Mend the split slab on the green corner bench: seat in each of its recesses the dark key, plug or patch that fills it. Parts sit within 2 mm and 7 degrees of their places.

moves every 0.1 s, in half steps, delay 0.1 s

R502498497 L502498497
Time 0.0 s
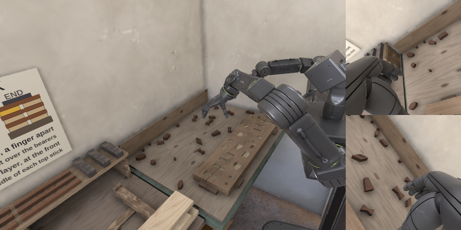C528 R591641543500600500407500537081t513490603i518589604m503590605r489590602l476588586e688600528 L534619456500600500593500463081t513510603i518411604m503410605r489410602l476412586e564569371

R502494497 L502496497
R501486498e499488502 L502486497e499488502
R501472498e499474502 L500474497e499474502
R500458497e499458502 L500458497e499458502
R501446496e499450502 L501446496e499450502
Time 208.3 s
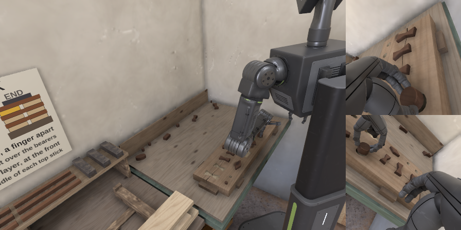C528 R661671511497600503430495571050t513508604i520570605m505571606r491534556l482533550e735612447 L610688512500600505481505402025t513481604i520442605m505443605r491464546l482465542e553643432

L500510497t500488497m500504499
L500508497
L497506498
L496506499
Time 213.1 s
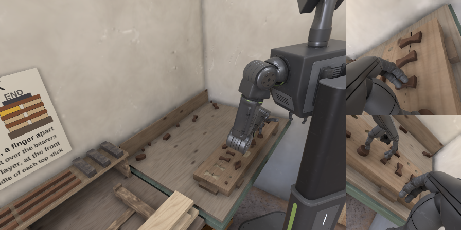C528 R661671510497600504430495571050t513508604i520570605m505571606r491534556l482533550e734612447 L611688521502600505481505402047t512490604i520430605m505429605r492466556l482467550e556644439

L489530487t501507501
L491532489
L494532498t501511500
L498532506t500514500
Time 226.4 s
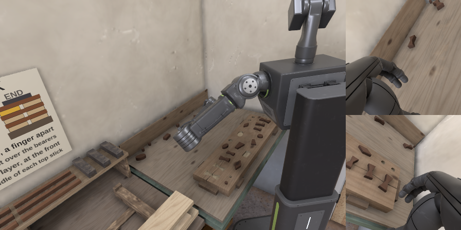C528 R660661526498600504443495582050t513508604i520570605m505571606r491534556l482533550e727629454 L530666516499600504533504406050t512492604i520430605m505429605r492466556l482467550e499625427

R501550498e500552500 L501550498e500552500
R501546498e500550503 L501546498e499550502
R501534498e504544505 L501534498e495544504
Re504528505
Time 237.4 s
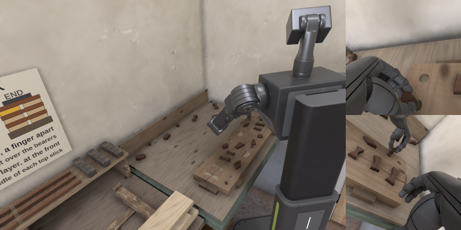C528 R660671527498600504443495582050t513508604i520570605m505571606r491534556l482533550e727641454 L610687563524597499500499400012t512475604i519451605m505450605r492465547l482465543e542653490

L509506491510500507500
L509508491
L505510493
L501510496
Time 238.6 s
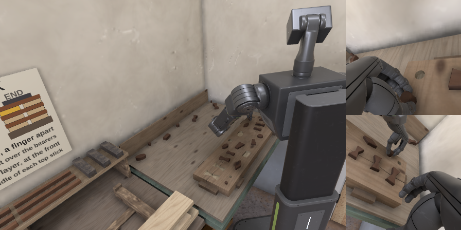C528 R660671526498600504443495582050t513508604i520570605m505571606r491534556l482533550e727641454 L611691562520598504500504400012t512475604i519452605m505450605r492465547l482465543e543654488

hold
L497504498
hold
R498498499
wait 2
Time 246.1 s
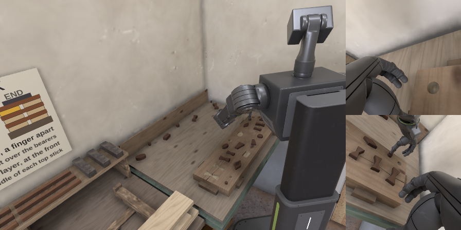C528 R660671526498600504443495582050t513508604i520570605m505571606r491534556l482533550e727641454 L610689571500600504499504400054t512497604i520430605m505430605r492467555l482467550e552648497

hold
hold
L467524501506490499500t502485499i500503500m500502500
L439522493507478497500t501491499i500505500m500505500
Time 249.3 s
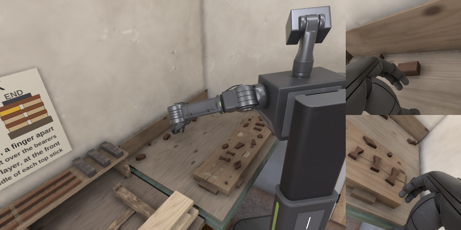C528 R660671527498600504443495582050t513508604i520570605m505571606r491534556l482533550e727641454 L483692541497597524600501507039t513486604i520435605m505435605r492466555l482467550e491617466

L389498470506458502500
L390500468506458502500
L392500469506458502500
L393500470506458502500
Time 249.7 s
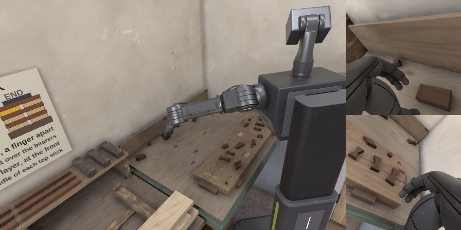C528 R660671527498600504443495582050t513508604i520570605m505571606r491534556l482533550e727641454 L464692536491596526595501531039t513486604i520435605m505435605r492466555l482467550e490617464

L393500470506458502500e510508524
L398502471505460503500e514510535
L413506477505466503500
L432508481505472503500
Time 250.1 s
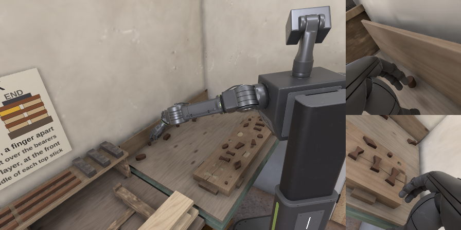C528 R660671527498600504443495582050t513508604i520570605m505571606r491534556l482533550e727641454 L448692532485595526586500551039t513486604i520435605m505435605r492466555l482467550e492618467

L459506488
hold
hold
L501498498499500502500
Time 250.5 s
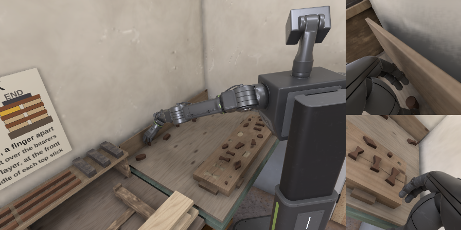C528 R660671527498600504443496582050t513508604i520570605m505571606r491534556l482533550e727641454 L436694529480594526577499564039t513486604i520435605m505435605r492466555l482467550e494620472

hold
L503498500
L504510498t500495500i500504500m500504500
L505528496
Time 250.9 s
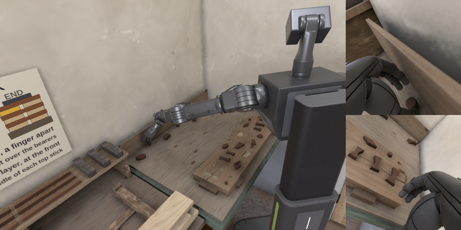C528 R660671527498600504443496582050t513508604i520570605m505571606r491534556l482533550e727641454 L436694529479595525577500564039t513486604i520435605m505435605r492466555l482467550e495620472

L505538496t500495500i500504500m500504500
L502530497t500496500i500504500m500504500
L503518500t500496500i500504500m500504500
Lt500496500i500504500m500504500
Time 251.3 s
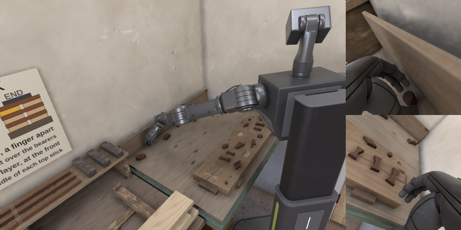C528 R660671527498600504443496582050t513508604i520570605m505571606r491534556l482533550e727641454 L437699529479595525577500564029t513481604i520439605m505439605r492466555l482467550e497623474

Lt500496500i500504500m500504500
Lt500496500i500504500m500504500
Lt500496500i500504500m500504500
Lt499496500i500504500m500504500
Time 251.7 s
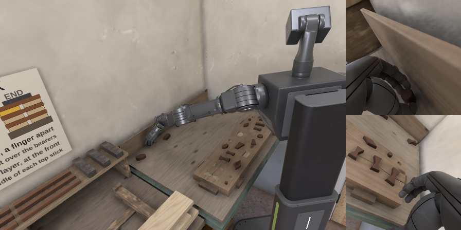C528 R660671527498600504443496582050t513508604i520570605m505571606r491534556l482533550e727641454 L437700529479595525577500564021t513477605i520444605m505443605r492466555l482467550e497624474

Lt499496500i500504500m500504500
Lt499500500i500502500m500504500
Lt500498499i500501500m501500500
Lt501492498i500502499m500501499r500500499l500500499
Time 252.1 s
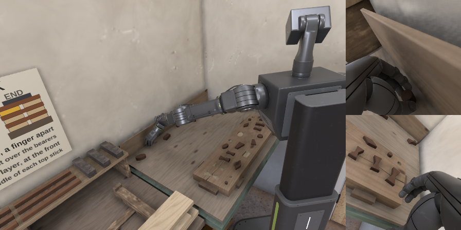C528 R660671527498600504443496582050t513508604i520570605m505571606r491534556l482533550e727641454 L437700529479595525577500564015t512475605i520448605m505448605r492466555l482467550e497624474

L502498497t502487496i499504498m500503498r499500497l500500498
Lt502487496i499505498m500505497
L504496498m500506498l501500498
L504496498i499506499r500500498l501500498
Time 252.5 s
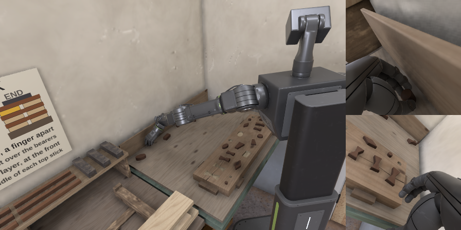C528 R660671527498600504443496582050t513508604i520570605m505571606r491534556l482533550e727641454 L437700529479595525577500564013t513472604i520447605m505447605r491466553l482467549e497624474

Lt501490497r500500498
Li499507498r500500498l500500498
hold
L501494498r500500498l500500498
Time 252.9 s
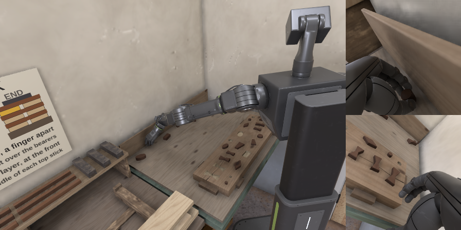C528 R660671527498600504443496582050t513508604i520570605m505571606r491534556l482533550e727641454 L437700529479595525577500564012t513472604i520447605m505448605r491466551l482467547e497624474

L510466500500504500500
L525436503499510502500
L559422510499522502500r500499498l500499498
L592428516499532502500
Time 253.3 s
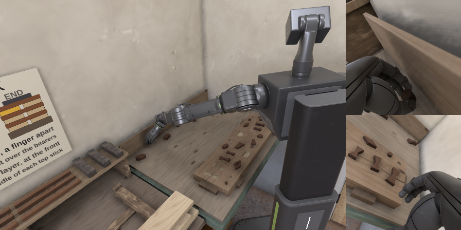C528 R660671527498600504443496582050t513508604i520570605m505571606r491534556l482533550e727641454 L438696529479595525578500562012t513473604i520448605m505448605r492466549l482467545e494621471

L619448523500540500500
L631466527498544499500
L637482529498546499500
L638492530498546499500r500499499l500499499e497490498
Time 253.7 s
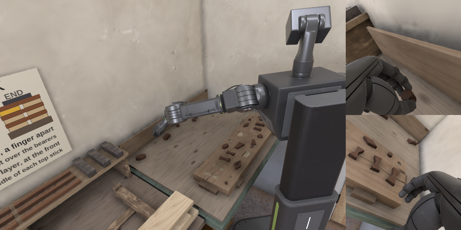C528 R660671526498600504443496582050t513508604i520570605m505571606r491534556l482533550e727641454 L453686532483594528588501548012t513473604i520448605m505448605r492465548l482466543e489614462

L638496530500546500500e501498506
L640498531500546500500
L640498531500546500500
L638500530500546500500
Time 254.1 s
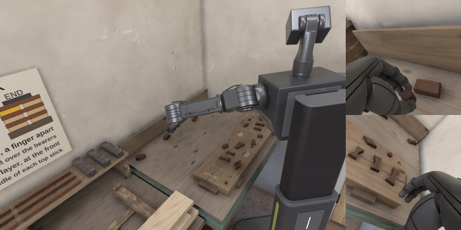C528 R660671527498600504443496582050t513508604i520570605m505571606r491534556l482533550e727641454 L476685538491595531597502523012t513473604i520448605m505448605r492464547l481465543e489613462

L638500530500546500500e513510534
L637500532500546500500e516502546
L637498532500546500500e519496556
L636498530500546500500e523496558
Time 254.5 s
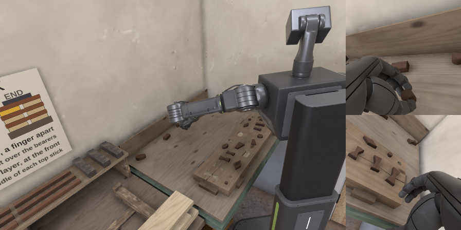C528 R660671527498600504443496582050t513508604i520570605m505571606r491534556l482533550e727641454 L502685544500595532600503493012t513473604i520448605m505448605r492464547l481465543e491616467

L637498529498546499500e529504560
L636498530500546500500e533512558
L636498530500546500500e538520557
L636498530500546500500e543520557
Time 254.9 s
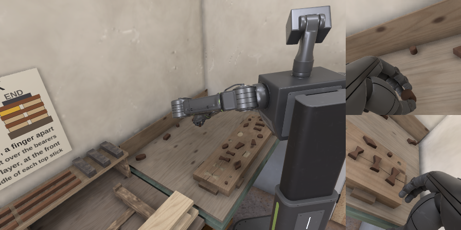C528 R660671527498600504443496582050t513508604i520570605m505571606r491534556l482533550e727641454 L526685549508595531594503467012t513473604i520448605m505448605r492464547l481465543e496616477

L636498530501544498500e546518560
L636498530501544498500e552516562
L636500530500546500500
L636498530500546500500
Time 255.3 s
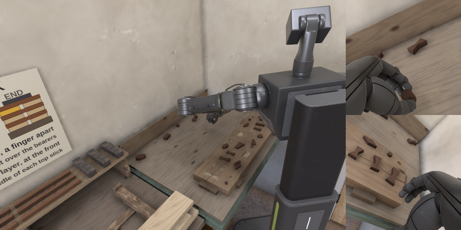C528 R660671527498600504443496582050t513508604i520570605m505571606r491534556l482533550e727641454 L549685554516595528582503443012t513473604i520448605m505448605r492464547l481465543e503620487

L636498530500546500500
L636498530501544498500e568512556
L636498530503546500500e573506557
L636498530503546500500e576502555
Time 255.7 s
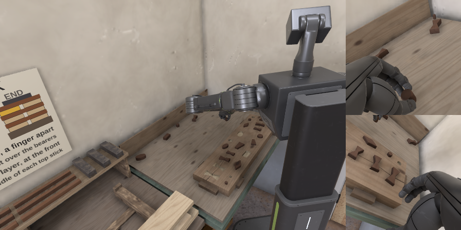C528 R660671527498600504443496582050t513508604i520570605m505571606r491534556l482533550e727641454 L573685560522595522564503423012t513473604i520448605m505448605r492464547l481465543e514623497

L636498530502546501500e580504550
L634498532500544500500e584502548
L633502531500544500500e587502543
L627504529501542498500e586502537
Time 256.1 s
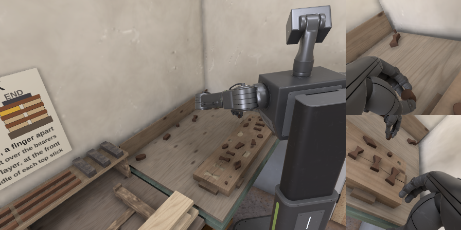C528 R660671527498600504443495582050t513508604i520570605m505571606r491534556l482533550e727641454 L596685565526595516541504409012t513473604i520448605m505448605r492464547l481465543e528623506

L607508525501536498500e578502529
L583510518501528498500
L549508510501518498500
hold
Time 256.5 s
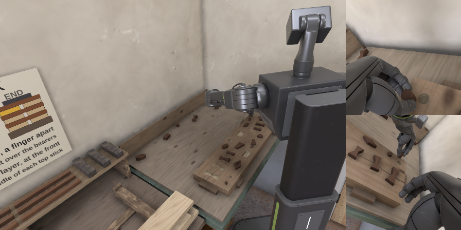C528 R660671527498600504443495582050t513508604i520570605m505571606r491534556l482533550e727641454 L616687570529595510520504402012t513473604i520448605m505448605r492464547l481465543e542623512

hold
hold
hold
hold
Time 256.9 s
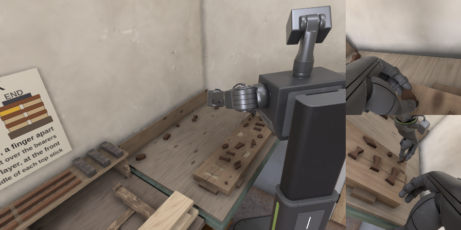C528 R660671527498600504443495582050t513508604i520570605m505571606r491534556l482533550e727641454 L619687570530595509516504401012t513473604i520448605m505448605r492464547l481465543e544624512

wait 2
L496500499
Lt500490497i499505498m499506497r500499500
L496500499
hold
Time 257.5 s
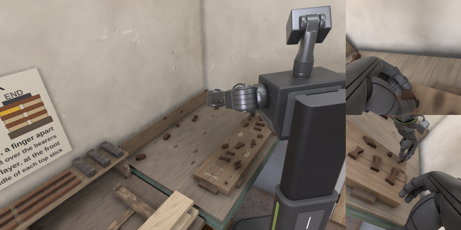C528 R660671527498600504443495582050t513508604i520570605m505571606r491534556l482533550e727641454 L619687570530595509517504401012t513473604i520448605m505448605r492464547l481465542e543624512

hold
hold
L502504497499500504500
L506510495497500508500
L505514496
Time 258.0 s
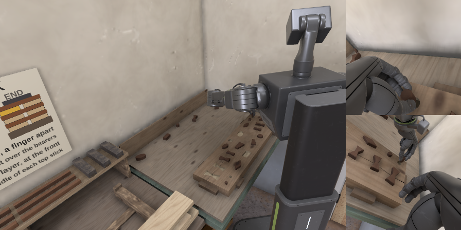C528 R660671527498600504443495582050t513508604i520570605m505571606r491534556l482533550e727641454 L618688570530595509517504401012t513473604i520448605m504448605r492464547l481465542e544624512

L501512498
L498510499
L498506496
L497504498
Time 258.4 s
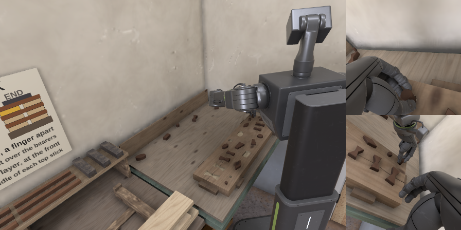C528 R660671527498600504443495582050t513508604i520570605m505571606r491534556l482533550e727641454 L619690570527596508516503401012t513473604i520448605m504448605r492464547l481465542e546625512

L496504499
L499504502
L502504501
L503502500
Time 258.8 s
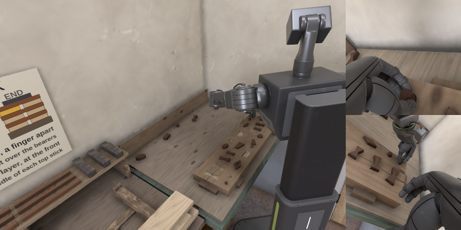C528 R660671527498600504443495582050t513508604i520570605m505571606r491534556l482533550e727641454 L619691570527596508516503401012t513473604i520448604m504448604r492464547l481465542e546625512

L500502497
hold
L496500495t499490497i500503500
hold
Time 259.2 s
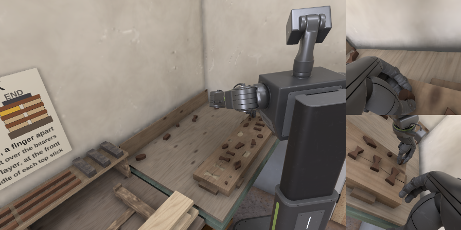C528 R660671527498600504443495582050t513508604i520570605m505571606r491534556l482533550e727641454 L619691571527596508516503401012t513473604i520449604m504448604r492464547l481465542e547626512

hold
hold
L498496499
L498494499
hold
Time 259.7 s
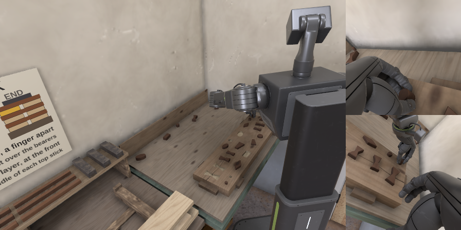C528 R660671527498600504443495582050t513508604i520570605m505571606r491534556l482533550e727641454 L619691570527596508516503401012t513472604i520448605m504447605r492464547l481465542e546626512

L500494497
hold
Li499504498
L497498498
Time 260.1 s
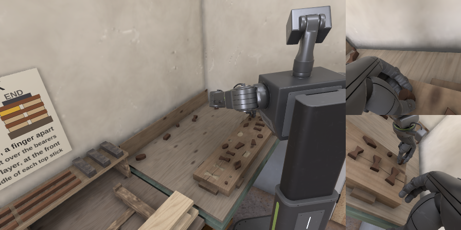C528 R660671527498600504443495582050t513508604i520570605m505571606r491534556l482533550e727641454 L619691571527596508516503401012t512472604i520449605m504447605r492464547l481465542e546625512

hold
L500498497503500507500
L503498495508500520500
L507498493514500532500
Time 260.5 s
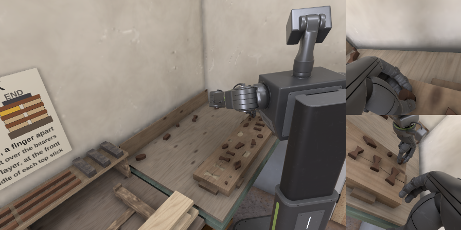C528 R660671527498600504443495582050t513508604i520570605m505571606r491534556l482533550e727641454 L619691570526596508516504401012t512472604i520449605m504447605r492464547l481465542e546625512

L507500493519500538500e555494512
L506500495516500533500
L503504495510500520500
hold
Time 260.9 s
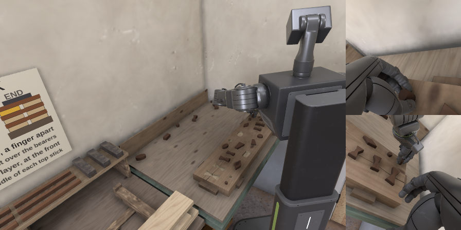C528 R660671527498600504443495582050t513508604i520570605m505571606r491534556l482533550e727641454 L620691570507598517515516402012t512472604i520449605m504447605r492464547l481465542e553624514

L500504497
hold
L500502497500500500500
hold
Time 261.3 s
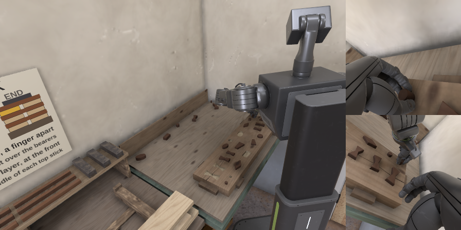C528 R660671527498600504443495582050t513508604i520570605m505571606r491534556l482533550e727641454 L620692570504598519514518403012t512472604i520449604m504447605r492464547l481465542e555624514

hold
L497500500490500497500
L496500502480500493500
L498498503480500493500
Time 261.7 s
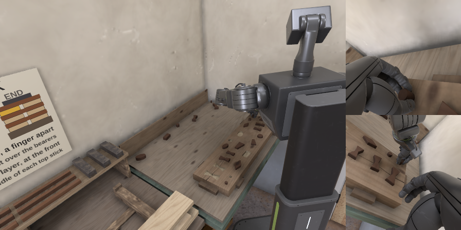C528 R660671527498600504443495582050t513508604i520570605m505571606r491534556l482533550e727641454 L620692570504598518514517402012t512472604i520449605m504447605r492464547l481465542e555624514

L497498500
hold
hold
hold
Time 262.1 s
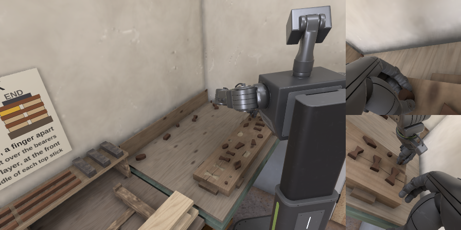C528 R660671527498600504443495582050t513508604i520570605m505571606r491534556l482533550e727641454 L620692570507599509514508401012t512472604i520449604m504447605r492464547l481465542e555624514

hold
Lt501493498m500506498
L498496499t500498500i500501500m500502500
Lt500501500i500499500m500499500
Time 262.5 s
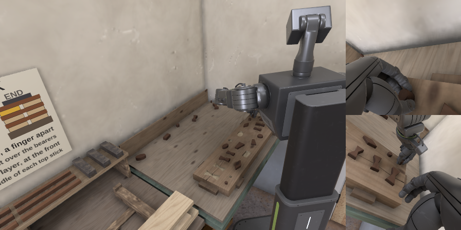C528 R660671527498600504443495582050t513508604i520570605m505571606r491534556l482533550e727641454 L620692570507599509514508401012t512472604i520449604m504447605r492464547l481465542e555624514

L500494497t500501500i500498500
L500490497t500501500i500498500m500498500
L498482499t500502500i500497500m500497500
L497472500t500507500i500494500m500494500r500501501l500500501
